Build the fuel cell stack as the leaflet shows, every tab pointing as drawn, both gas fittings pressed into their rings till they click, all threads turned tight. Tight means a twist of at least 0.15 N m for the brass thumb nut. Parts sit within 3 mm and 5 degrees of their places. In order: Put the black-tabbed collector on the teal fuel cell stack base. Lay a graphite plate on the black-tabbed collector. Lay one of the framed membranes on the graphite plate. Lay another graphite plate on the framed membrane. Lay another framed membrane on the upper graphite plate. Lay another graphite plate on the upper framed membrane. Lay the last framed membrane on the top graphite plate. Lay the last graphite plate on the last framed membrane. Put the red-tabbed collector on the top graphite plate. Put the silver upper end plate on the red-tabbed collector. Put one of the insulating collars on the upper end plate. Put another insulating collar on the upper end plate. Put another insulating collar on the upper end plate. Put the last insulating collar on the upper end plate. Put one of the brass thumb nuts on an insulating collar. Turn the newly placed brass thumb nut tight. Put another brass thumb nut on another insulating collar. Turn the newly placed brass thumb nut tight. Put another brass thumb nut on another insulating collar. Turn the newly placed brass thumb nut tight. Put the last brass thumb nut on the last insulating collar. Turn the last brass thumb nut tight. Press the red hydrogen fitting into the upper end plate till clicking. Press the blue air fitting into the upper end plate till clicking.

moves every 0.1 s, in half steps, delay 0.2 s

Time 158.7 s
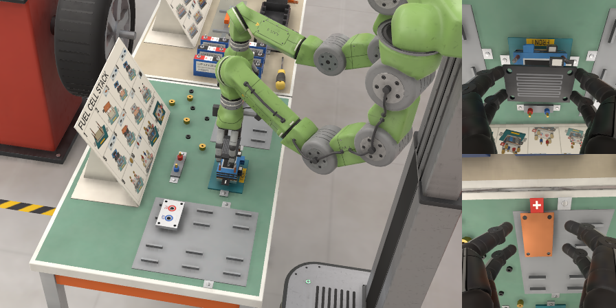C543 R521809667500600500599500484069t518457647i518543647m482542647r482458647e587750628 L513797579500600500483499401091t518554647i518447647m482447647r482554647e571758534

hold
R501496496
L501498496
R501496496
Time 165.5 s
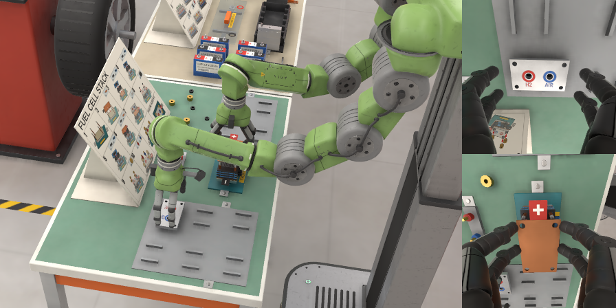C543 R515799583500600500599500484053t518466646i518535646m482534646r482465646e588752604 L474812534501600500483500402108t518562647i518438647m482439647r482562647e550755522

R502520502 L502528500t500496500i500502500m500502500r500497500
R502524502 L502514500t500493500i500507500m500507500r500495500
R502526500 L502504500500500502500i500510500m500504500r500495500
R502522500 Lt500497500i500504500m500504500r500495500
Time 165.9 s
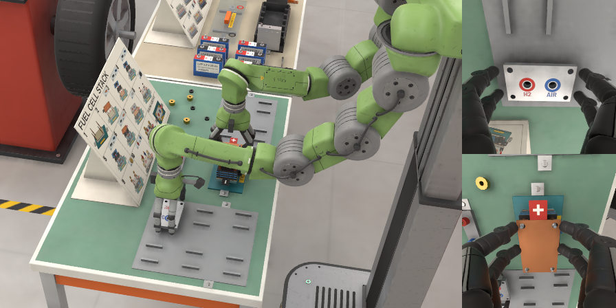C543 R515805583500600500599500484053t518466646i518535646m482534646r482465646e588754605 L474818534500600499483499402099t518557647i518442647m482443647r482558646e551756522

R502514502t500508499i500489498m500489498r500511498 Li500504500m500504500r500495500
Rt500503500i500496500m500496500r500504500 L502498500t500504500i500499500
Rt500499500i500501500m500501500r500499500 Lt500498501i500507501m500506501r500492501
Rt500499500i500501500m500501500r500499500 Lt500491501i500516500m500514501r500484501
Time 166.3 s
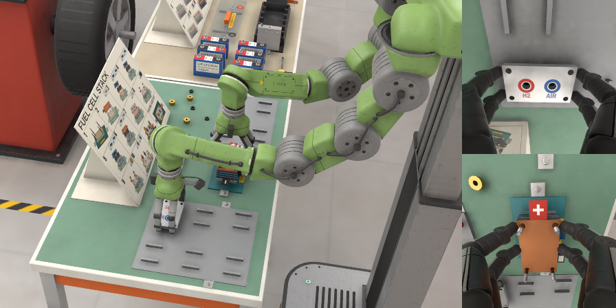C543 R515807583500600500599500484054t518465646i518535646m482535647r482465647e588755605 L474818534500600500483500402097t518558647i518445647m482445647r482555646e551756522

Rt500498500i500502500m500502500r500498500 Lt500485501i500523499m500522500r500477500
Rt500498500i500502500m500502500r500498500 Li500522499r500477500
Rt500496500i500504500m500504500r500496500
Rt500496500m500504500 Lr500476500
hold
